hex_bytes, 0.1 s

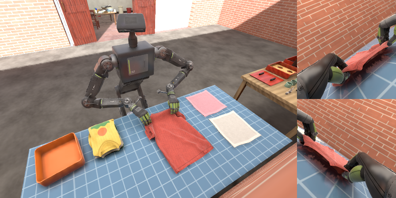R 8 792 614, 53 73 -44, 50 -69 -53, 0, tips 15 39 125, 22 50 126, 5 47 126, -13 47 122, -27 49 109. L 180 788 701, 0 73 -69, -10 68 72, 0, tips 15 -44 123, 19 -57 125, 3 -54 124, -12 -51 122, -27 -53 109. Base. Camera 1607, 0 68 74, 100 0 0

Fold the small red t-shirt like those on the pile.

81C7A67BF7FF7E0826FFF80080080080080080080080080080080080080080080081E8577BD8047E27DCFFF800800800800800800800800800800800800800800800800800800
